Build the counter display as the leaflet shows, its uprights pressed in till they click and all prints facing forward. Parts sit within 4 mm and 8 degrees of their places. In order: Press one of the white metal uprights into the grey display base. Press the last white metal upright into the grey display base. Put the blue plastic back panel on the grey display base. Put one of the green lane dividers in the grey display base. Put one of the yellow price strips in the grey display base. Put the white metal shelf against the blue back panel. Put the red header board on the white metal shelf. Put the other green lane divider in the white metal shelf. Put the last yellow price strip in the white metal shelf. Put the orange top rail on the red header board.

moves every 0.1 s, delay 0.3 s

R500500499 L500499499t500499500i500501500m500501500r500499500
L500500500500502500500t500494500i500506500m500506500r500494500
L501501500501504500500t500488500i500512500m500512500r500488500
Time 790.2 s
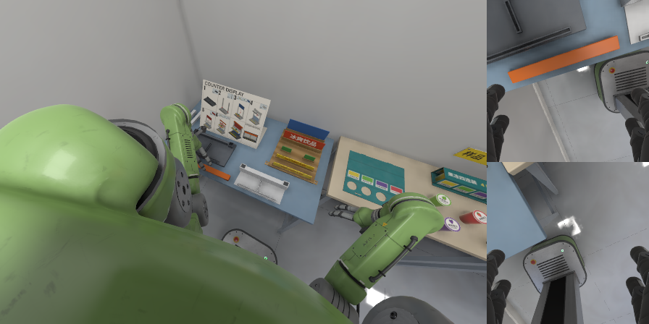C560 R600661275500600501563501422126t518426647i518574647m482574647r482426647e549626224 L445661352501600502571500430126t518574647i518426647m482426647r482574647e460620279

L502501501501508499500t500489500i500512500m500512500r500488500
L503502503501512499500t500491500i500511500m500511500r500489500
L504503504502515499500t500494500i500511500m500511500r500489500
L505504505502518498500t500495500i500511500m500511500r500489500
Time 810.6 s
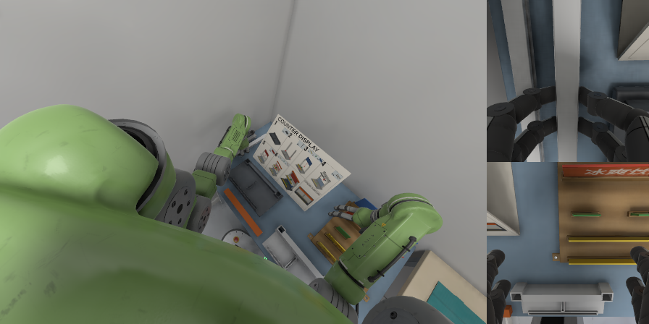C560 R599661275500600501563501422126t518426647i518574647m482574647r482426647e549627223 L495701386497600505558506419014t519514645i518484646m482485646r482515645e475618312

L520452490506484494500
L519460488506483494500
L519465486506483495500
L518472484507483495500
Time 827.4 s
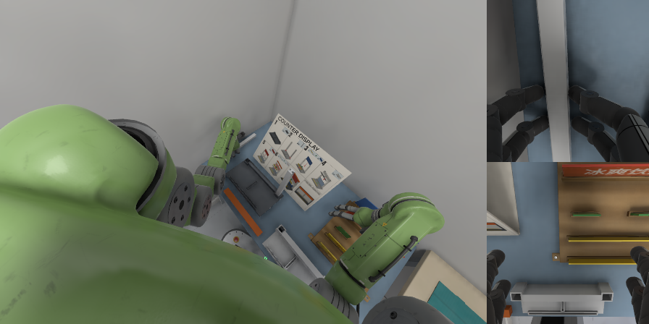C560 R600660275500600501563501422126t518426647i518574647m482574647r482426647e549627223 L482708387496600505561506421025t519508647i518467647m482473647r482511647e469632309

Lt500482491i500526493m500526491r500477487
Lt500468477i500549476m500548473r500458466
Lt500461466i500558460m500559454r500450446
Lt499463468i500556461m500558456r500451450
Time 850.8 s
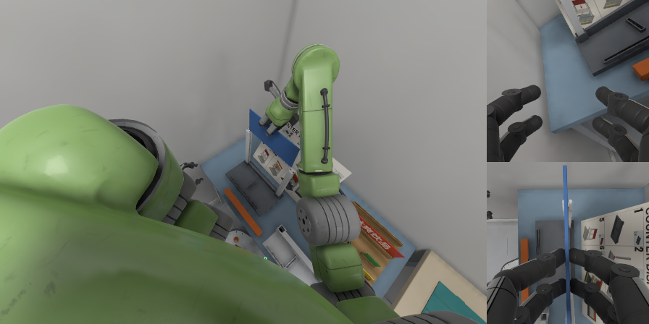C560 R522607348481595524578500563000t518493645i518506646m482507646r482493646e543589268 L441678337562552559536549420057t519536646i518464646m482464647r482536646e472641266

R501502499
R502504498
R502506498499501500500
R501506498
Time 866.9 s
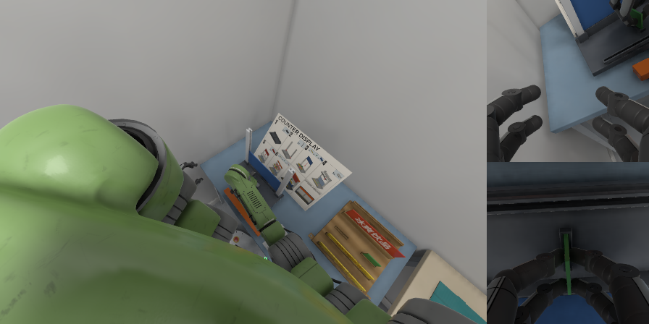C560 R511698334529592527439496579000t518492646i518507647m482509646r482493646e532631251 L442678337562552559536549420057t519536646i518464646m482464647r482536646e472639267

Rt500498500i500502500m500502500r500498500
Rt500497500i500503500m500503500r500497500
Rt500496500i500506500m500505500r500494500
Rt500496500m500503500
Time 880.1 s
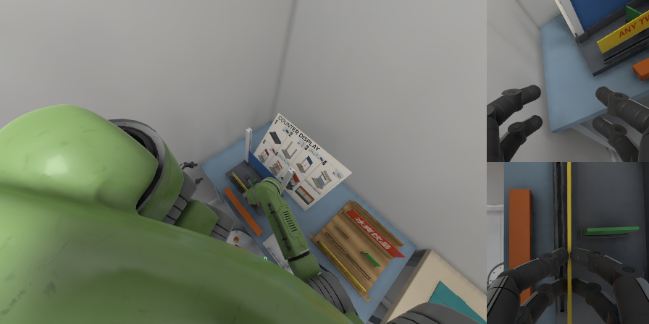C560 R508693316479594526578500562000t519495646i518509646m482508646r482494646e547623228 L441678337562552559536549420057t519536646i518464646m482464647r482536646e472641267

hold
R497500495500498499500t500509496i500486494m500485493r500514493
R493500492501497498500t500508496i500487494m500486494r500513494
R494501493i500488494m500487494r500512494
R498502497t500507497i500489495m500488495r500511495
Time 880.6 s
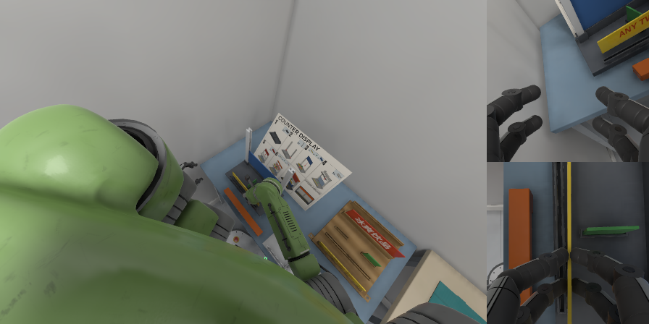C560 R508693316479594526578500562000t519495646i518509646m482508646r482494646e547623228 L441678338562552559536549420057t519536646i518464646m482464647r482536646e472641267

R500504499i500490495
R501506500
R501506500t500507497i500490496m500489495
R500505500r500510495
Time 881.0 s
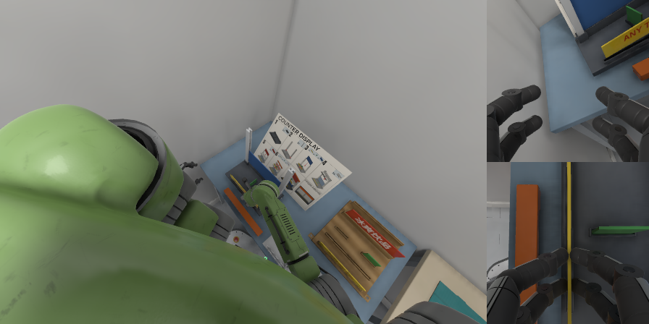C560 R506694314480594526577498564000t519494647i518509646m482508647r482493647e547623227 L441678338562552559536549420057t519536646i518464646m482464647r482536646e472641267

R499502500
R499501501i500490496
R499500501r500510496
R499500501
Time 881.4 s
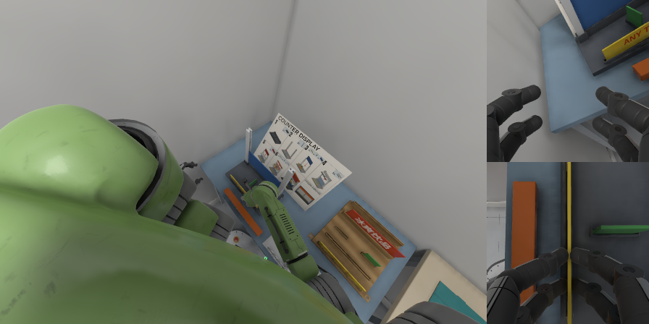C560 R506697314480594526577498564000t519494647i518510646m482509647r482493647e547624227 L441678337562552559536549420057t519536646i518464646m482464647r482536646e472641267

R499501501
R500502500501500501500
R501503499502500502500
R501504499502500502500
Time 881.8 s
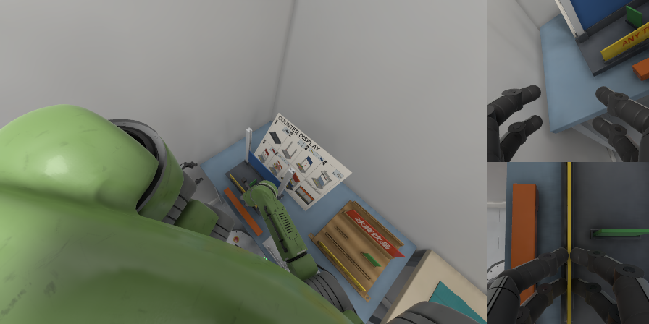C560 R505697315480594526577498564000t519494647i518510646m482508646r482493647e547624228 L441678338562552559536549420057t519536646i518464646m482464647r482536646e472641267

R501505498502500501500
R501504498502500501500
hold
hold
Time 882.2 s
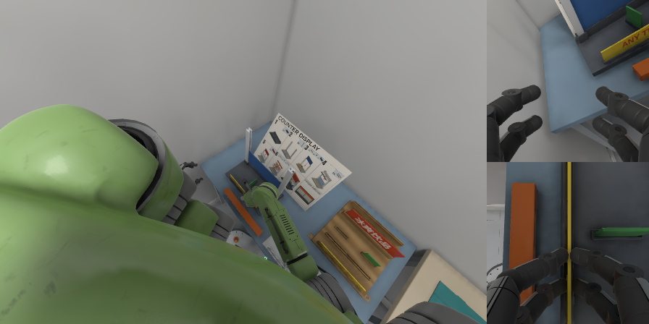C560 R506699315478593528576498564000t519494647i518510646m482508646r482493647e547625227 L441678338562552559536549420057t519536646i518464646m482464647r482536646e471641267

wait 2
Rt500503499i500495498m500495498r500505498
Rt499500500i500499500m500499500r500501500
Rt500499500i500501500m500501500r500499500
Rt500498500i500502500m500502500r500498500
Rt500498500i500502500m500502500r500498500
Rt500497500i500503500m500503500r500497500
Rt500493500i500505500m500505500r500494500
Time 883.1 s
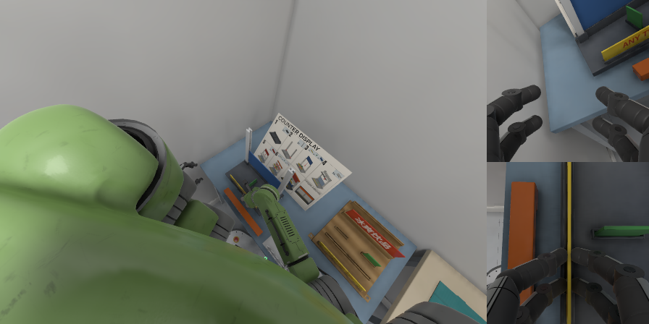C560 R506699315478593529577498564002t518493647i518511646m482510647r482492647e547625226 L441678338562552559536549420057t519536646i518464646m482464647r482536646e472641267

Ri500504500m500504500
Ri500501500m500502500
hold
hold
hold
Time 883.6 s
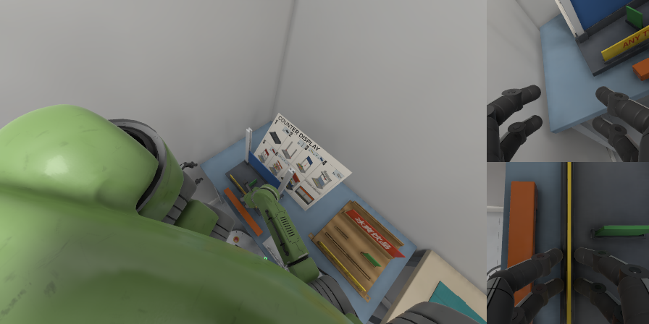C560 R506700315478593529577498564013t518486647i518516646m482514647r482487647e547625226 L441678337562552559536549420057t519536646i518464646m482464647r482536646e472641267

R500493499t500495499i500505500m500505499r500495499
R501485499t500490500i500510501m500511500r500490500
R504476497t500487500i500513500m500514500r500487500
R510471493501500501500m500510500
R524476483505499502500
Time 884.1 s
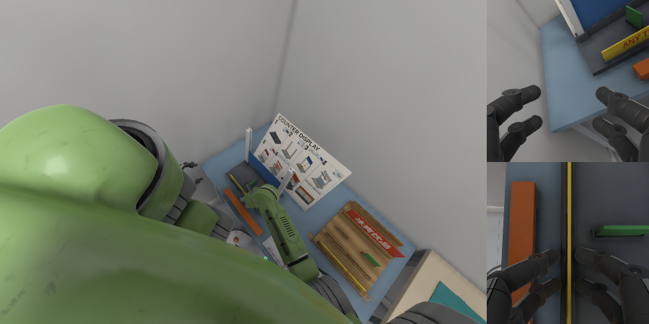C560 R506699315478593529577498564016t518484647i518516646m482515647r482484647e548625226 L441678337562552559536549420057t519536646i518464646m482464647r482536646e472641267

R539484474509498503500
R547490468507498501500e507501446 Le500499500
R548493468503498498500
R548495469495498495500
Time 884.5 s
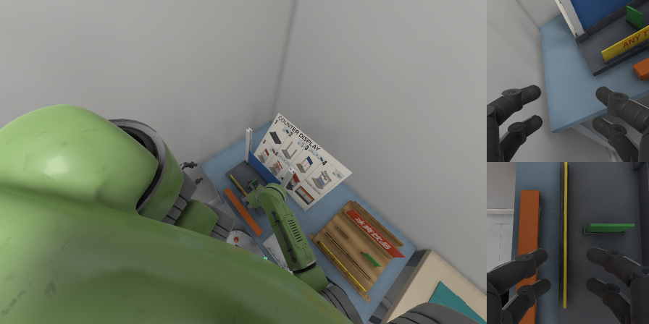C560 R511688311476592532576497565041t518471647i518528646m482528646r482472647e550622218 L441678337562552559536549420057t519536646i518464646m482464647r482536646e472641266

R547495471488497493500
R543495475486497493500
R538496477488497495500
R530498482492498497500
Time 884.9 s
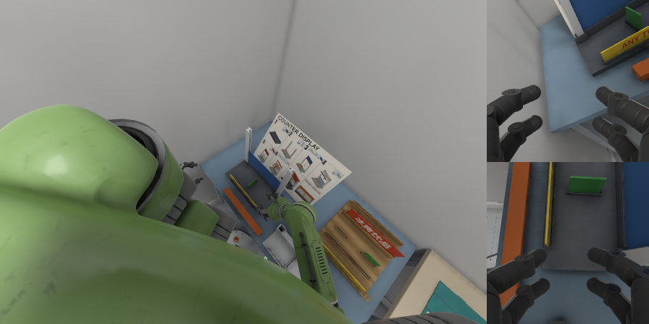C560 R530684299476591535574494567042t518471647i518529646m482529646r482471647e550620201 L441677338562552559536549420057t519536646i518464646m482464647r482536646e471640267

R520498488
R510499493
hold
hold
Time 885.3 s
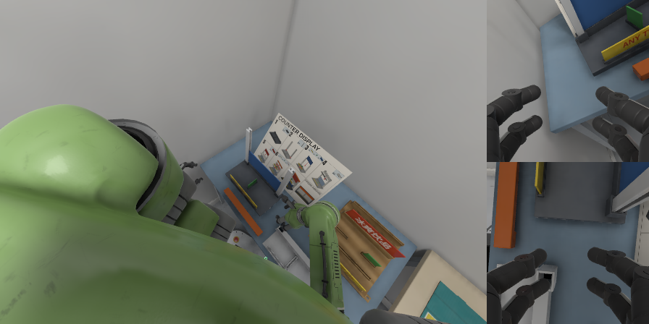C560 R546682289481596519571500570042t518471647i518529646m482529646r482471647e545617201 L441677337562552559536549420057t519536646i518464646m482464647r482536646e472640267

hold
hold
B491498493
R501500499 B477494482
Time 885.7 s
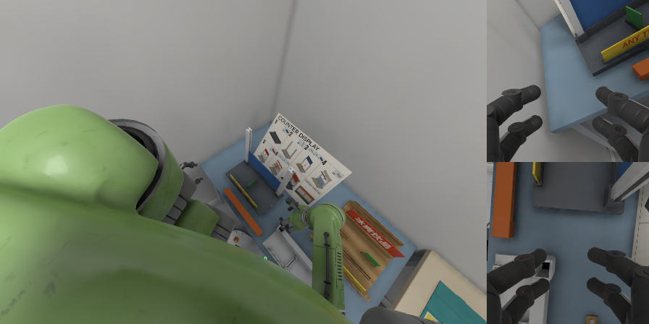C560 R549682287482597518571500571042t518471647i518529646m482529646r482471647e544617201 L441677338562552559536549420057t519536646i518464646m482464647r482536646e471640267

B463490472
B457488468
B459489469
B470492477
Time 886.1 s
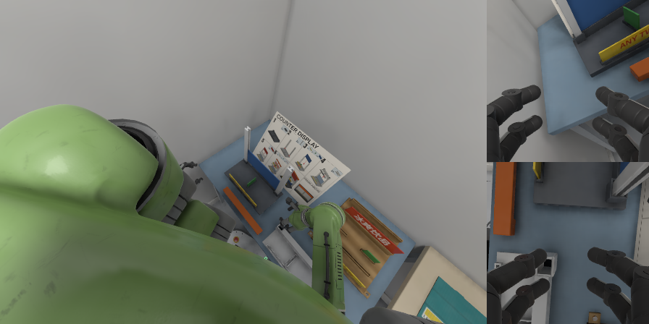C561 R548683286482597517571501571042t518471647i518529646m482529646r482471647e543616197 L441678336562552559535548420057t519536646i518464646m482464647r482536646e471640263

B486496488
hold
hold
hold
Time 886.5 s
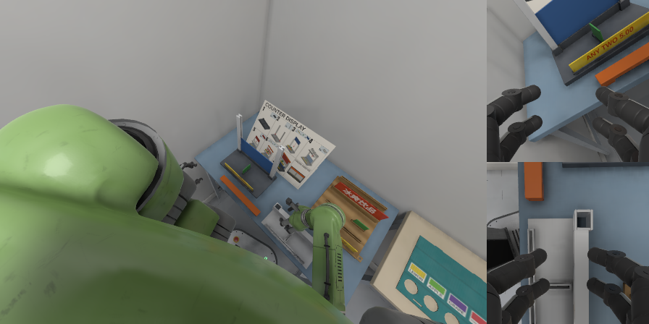C559 R549682289482596519571499570042t518471647i518529646m482529646r482471647e544617205 L441676339562551560536550421057t519536646i518464646m482464647r482536646e472640271

hold
hold
hold
hold
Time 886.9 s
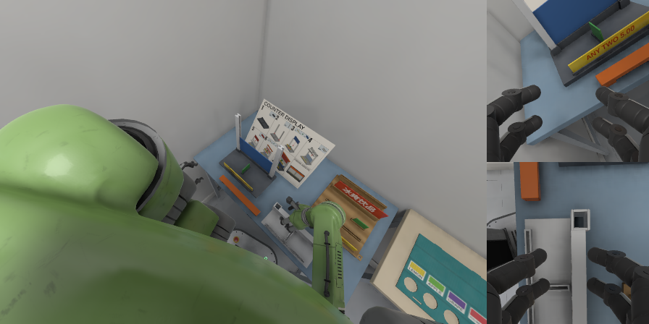C560 R549683287482597518571501570042t518471647i518529646m482529646r482471647e543617199 L441678337562552559535548420057t519536646i518464646m482464647r482536646e471640264

hold
hold
hold
hold
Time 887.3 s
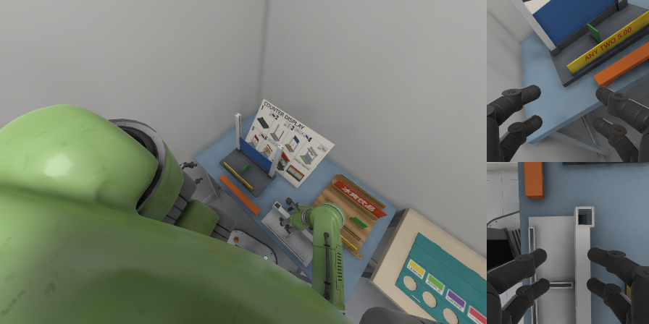C560 R549682288482597519571500570042t518471647i518529646m482529646r482471647e544617202 L441677338562551559536549420057t519536646i518464646m482464647r482536646e472640268

hold
hold
hold
hold
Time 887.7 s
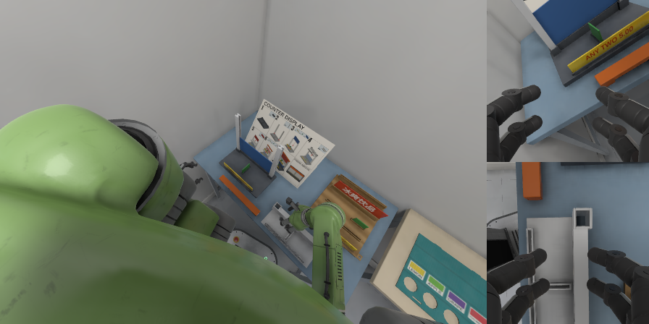C560 R549682287482597518571500570042t518471647i518529646m482529646r482471647e544616200 L441677337562552559536549420057t519536646i518464646m482464647r482536646e471640266

hold
R505505500501500500500
R510510499502500500500e495512499 Le500499500
R517516497e492519500 Le500498500
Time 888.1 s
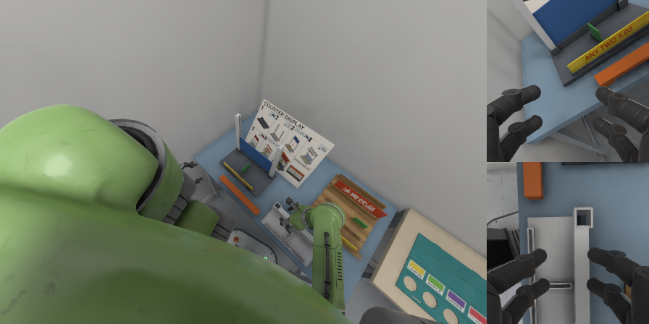C560 R549682287482597518571500570042t518471647i518529646m482529646r482471647e544617201 L441677338562552559536549420057t519536646i518464646m482464647r482536646e471640267

R521519495501501500500e491520503 Le500498500
R518517495499501500500e494516505 Le500498500
R513512496498500500500e497512506 Le500498500
R507506497
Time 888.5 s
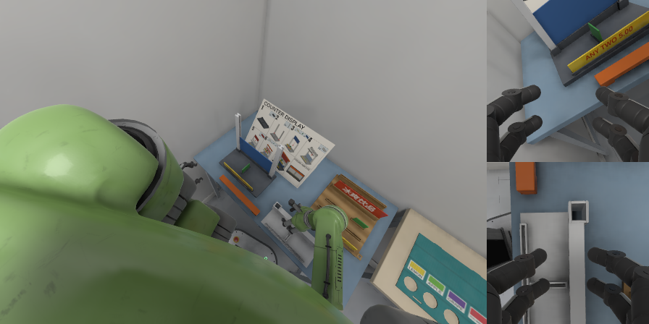C560 R553686287482596520571499570042t518471647i518529646m482529646r482471647e542621201 L441677338562552559536549420057t519536646i518464646m482464647r482536646e472639267

hold
hold
hold
hold
